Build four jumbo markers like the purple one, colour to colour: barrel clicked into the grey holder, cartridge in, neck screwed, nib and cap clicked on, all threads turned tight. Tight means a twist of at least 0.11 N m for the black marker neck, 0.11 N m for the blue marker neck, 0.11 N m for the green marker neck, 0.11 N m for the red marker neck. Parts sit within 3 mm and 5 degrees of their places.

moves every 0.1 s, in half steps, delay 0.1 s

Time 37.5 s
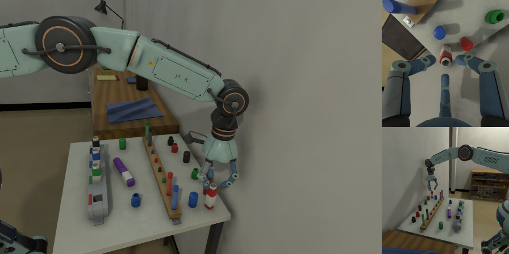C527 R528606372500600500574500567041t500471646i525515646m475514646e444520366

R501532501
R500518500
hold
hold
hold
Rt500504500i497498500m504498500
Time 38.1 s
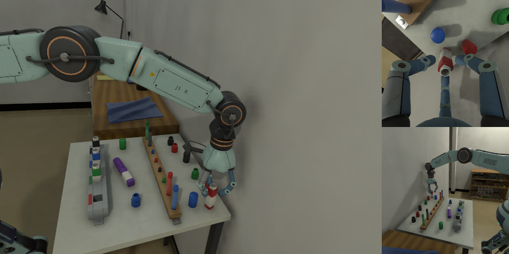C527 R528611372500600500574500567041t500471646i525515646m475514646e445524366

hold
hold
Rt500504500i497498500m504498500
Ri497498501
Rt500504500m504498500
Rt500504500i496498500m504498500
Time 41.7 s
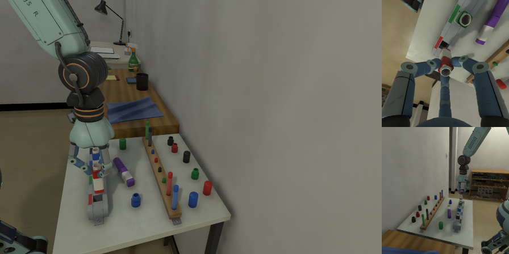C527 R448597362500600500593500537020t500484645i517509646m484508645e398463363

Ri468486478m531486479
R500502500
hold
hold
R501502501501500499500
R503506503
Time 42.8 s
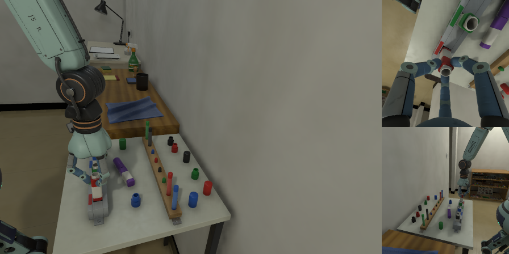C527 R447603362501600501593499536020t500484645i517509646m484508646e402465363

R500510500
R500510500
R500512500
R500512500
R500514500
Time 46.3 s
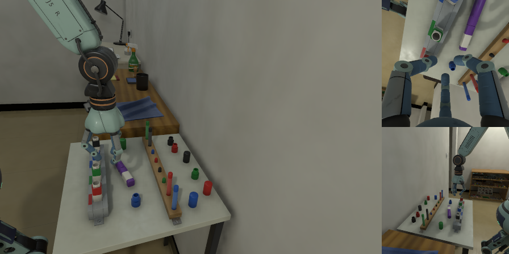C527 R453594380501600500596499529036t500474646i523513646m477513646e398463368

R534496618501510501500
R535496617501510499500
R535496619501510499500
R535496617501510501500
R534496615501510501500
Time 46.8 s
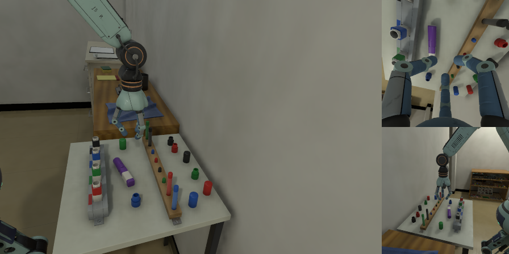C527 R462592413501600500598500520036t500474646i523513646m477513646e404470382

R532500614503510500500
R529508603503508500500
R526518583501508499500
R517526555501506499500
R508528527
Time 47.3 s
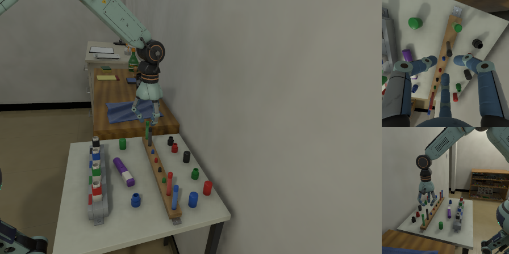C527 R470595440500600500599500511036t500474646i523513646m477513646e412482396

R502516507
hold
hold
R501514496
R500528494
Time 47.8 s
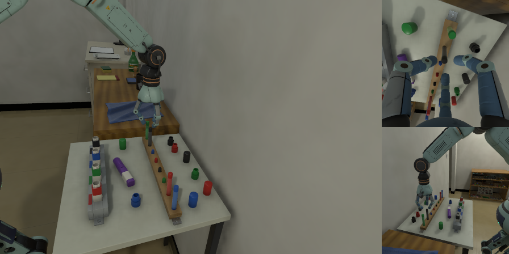C527 R471598442500600500599500511036t500474646i523513646m477513646e413485399

R498528496
R499520499
R499512499
hold
hold
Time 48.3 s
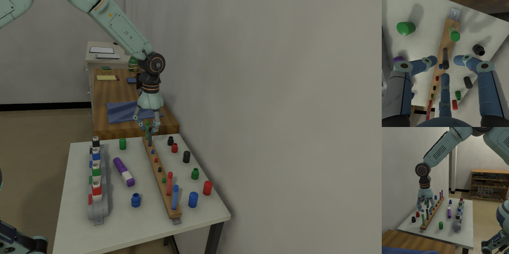C527 R470603441500600500599500511036t500474646i523513646m477513646e415488400

hold
Rt500504500i496498500m503498500
hold
Rt500504500i496498500m503498500
Rt500504500i496498500m504498500
Rt500504500i496498500
Rt500504500i496498500m504498500
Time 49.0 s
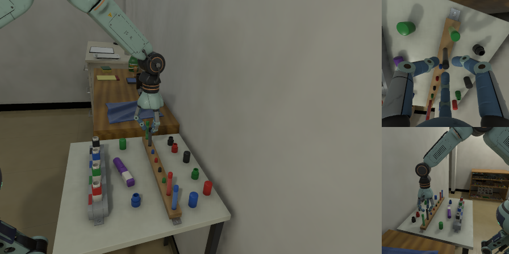C527 R471603441500600500599500511027t500479646i519511646m480511646e415488399

Rt500504500i496498500m504498500
Rt500504500i496498500m504498500
Rt500504500i496498500m504498500
Rt500504500i496497500m504498500
Rt500504500i496497500m504498500
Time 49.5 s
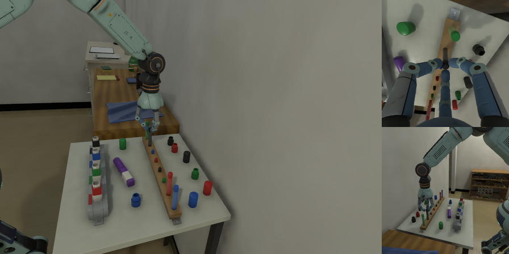C527 R471603441500600500599500511015t500486646i513508647m486508646e415488399

Rt500504500i496497500m504498500
Rt500504498i493496496m506496497
Rt500513492i482490487m517490488
Rt500522485i472484477m527484478
Rt500524485i471483476m529484477
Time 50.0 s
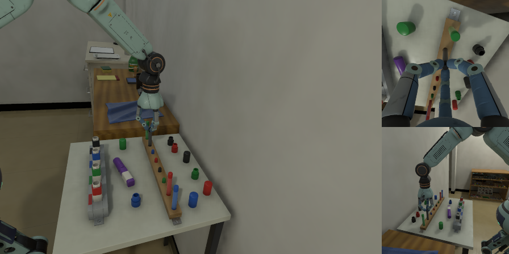C527 R471603441500600500599500511008t500488646i510506646m489506646e415488399

R500498500i472484477m528484478
R500496500500502500500t500522486
R500490500
R500480500
R493464496
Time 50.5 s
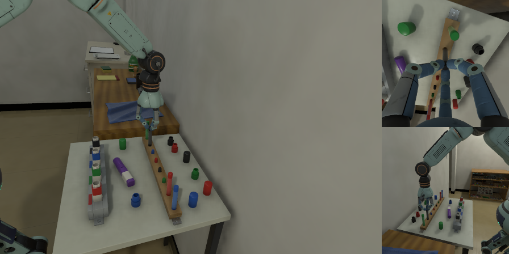C527 R471602441500600500600500510007t500489645i509506646m489506646e415487399

R479446488
R456436477
R429440465499500501500
R413450455
R407458452
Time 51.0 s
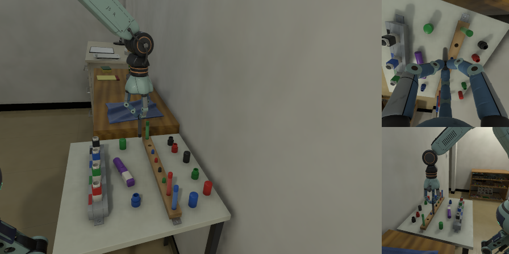C527 R459587435500600500600499510007t500489645i509506646m489506646e405475393

R404462453
R401464450
R407470452
R420478459
R439490469
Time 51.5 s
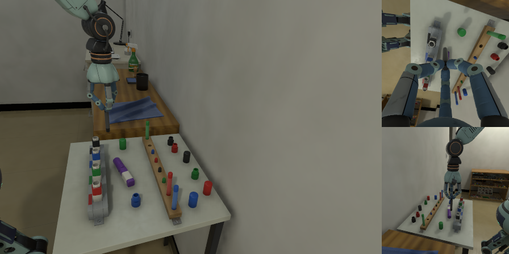C527 R433578422501600500599499510007t500489645i509506646m489506646e385459379

R460502481
R480506492
R494504497
hold
hold
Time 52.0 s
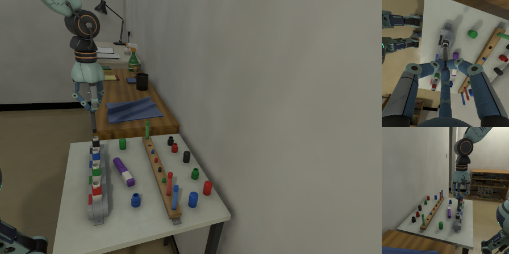C527 R426578418500600500600500510007t500489645i509506646m489506646e378456374

R503514500501500501500
R503526500503500503500
R503526500
R501518499
R499516499
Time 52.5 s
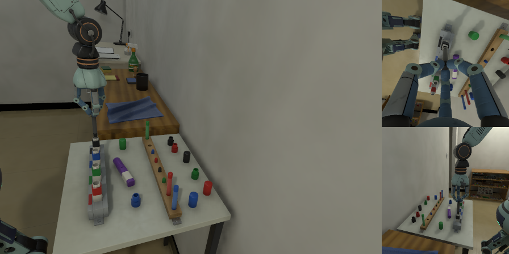C527 R426582418499600501599501510007t500489645i509506646m489506646e381457376

R500514500
hold
hold
R500498500
R500490500
R500478500
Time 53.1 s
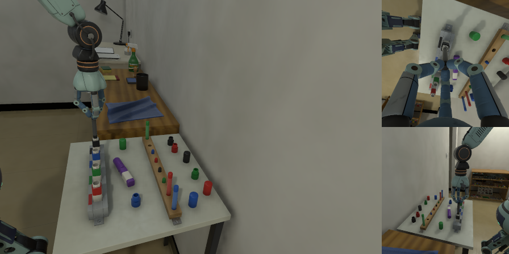C527 R426584418499600501600501510007t500489645i509506646m489506646e382458377

R500466500
R500472500499500499500
R500484500
R501492501
hold
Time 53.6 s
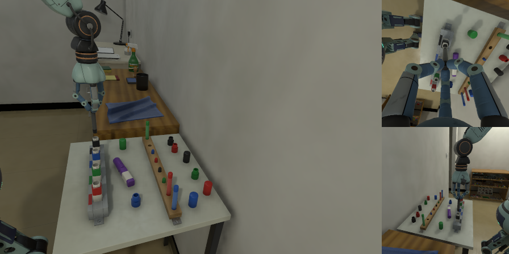C527 R426578418499600501600500510007t500489645i509506646m489506646e379456375

R500500500
hold
R500502500
R500514500
R499526499501500501500
R500526500
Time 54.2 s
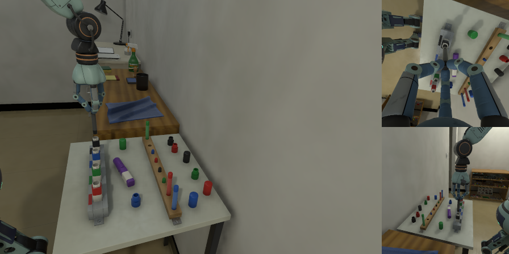C527 R426580418499600501600501510007t500489645i509506646m489506646e379457375

R500520500
R499516499
R500514500
hold
hold
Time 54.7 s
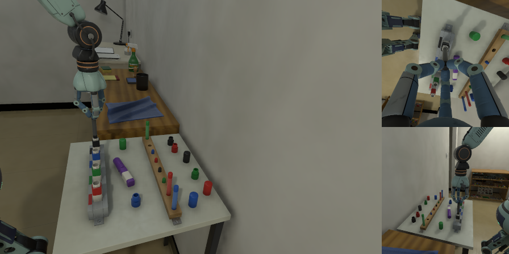C527 R426584418499600501600501510007t500489645i509506646m489506645e382458377

R500500500
R500492500
R500478500
R500466500
R499472499499500499500
R500482500
R501492501499500499500
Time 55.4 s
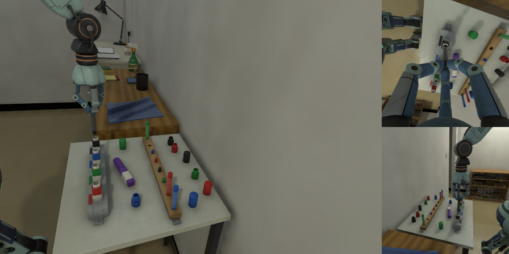C527 R426579418499600501600501510007t500489645i509506646m489506646e379457375

R500498500
hold
hold
R500516500501500501500
R501528501503500503500
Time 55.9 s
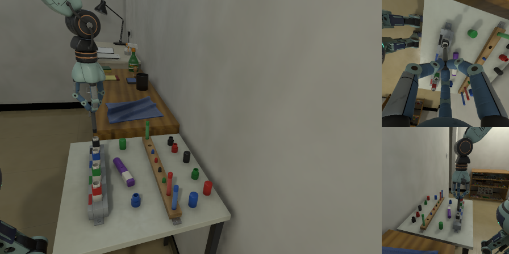C527 R426578418500600500600500510007t500489645i509506646m489506646e378456374

R501528501
R500520500
R499516499
R500512500i473483477m528484477
R500508500
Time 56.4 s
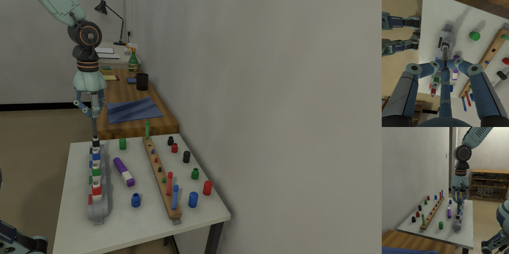C527 R426584418499600501600501510007t500489645i509506646m489506645e382458377

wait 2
R500498500
R500490500
R500478500499500499500
R500466500
R500472500499500499500
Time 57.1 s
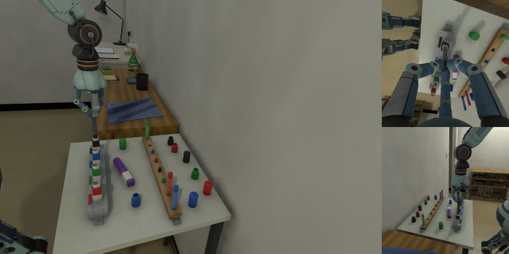C527 R426582418499600501600501510007t500489645i510505646m489506645e381457376

R500482500499500499500
hold
R499498501
hold
hold
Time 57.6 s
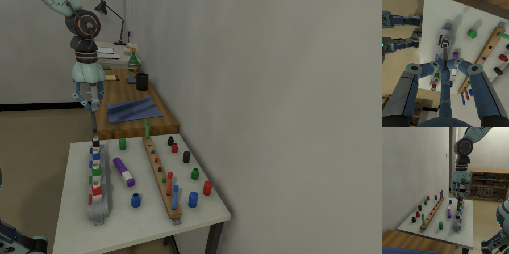C527 R426577418500600500600500510007t500489645i510505646m489506645e378456374

R501514499501500501500
R503528497502500504500
R503528497502500504500
R501520499
R499516499
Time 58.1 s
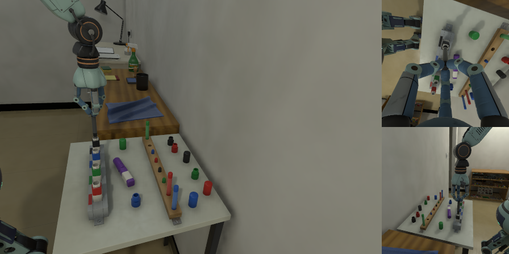C527 R426582418498600501600502510007t500489645i510505646m489506645e381458376

R499512501
R500508500
hold
R500504500
hold
R500506500
R500516500
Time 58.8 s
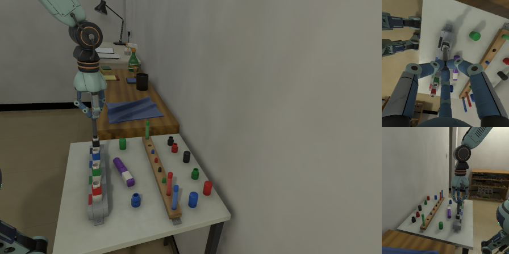C527 R426584418498600502600502510007t500489645i510505646m489506645e383458377

R500530500
R497548500500500500500
R497558500
R500562500i473483478m527484479
R500564500
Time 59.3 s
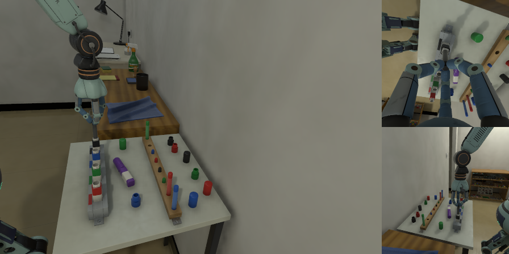C527 R426591418498600502600502510007t500489645i510505645m490506645e386460381

R499566499500500500500i472484477
R499564499
R499556499
R500546497
R500532497
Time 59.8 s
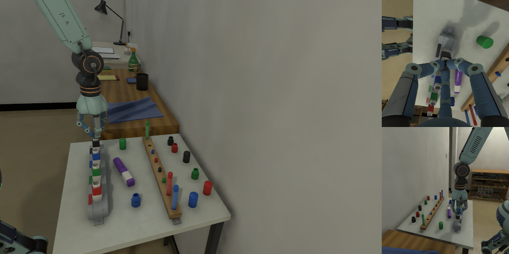C527 R426604418498600502600501510006t500489645i510505645m490506645e394466387

R500526497500500500500
R499514499
R499502499
R500500497
hold
